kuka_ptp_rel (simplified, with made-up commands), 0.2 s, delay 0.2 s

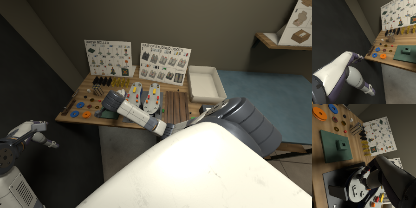R joints 19 1 -28 110 -27 -100 16, 531 -143 140, 0 -36 -93, 99 -10 4, 1, tips 15 35 124, 16 57 125, 7 45 63, -10 43 56, -22 42 51. L joints 19 18 -10 135 12 -102 28, 497 198 253, 18 -9 -98, -98 -8 -18, 96, tips 15 12 123, 21 -106 124, 4 -106 125, -13 -107 122, -28 -104 102. Torso joints 819. Base. Head -40 54. Camera 106 -46 672, 45 -37 -81, -64 -77 0

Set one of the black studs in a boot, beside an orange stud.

R: PTP_REL {A1 -0.06, A2 0.02, A3 0.01, A4 -0.03, A5 0.00, A6 0.09, A7 0.04}
R: GRIP(0.0)
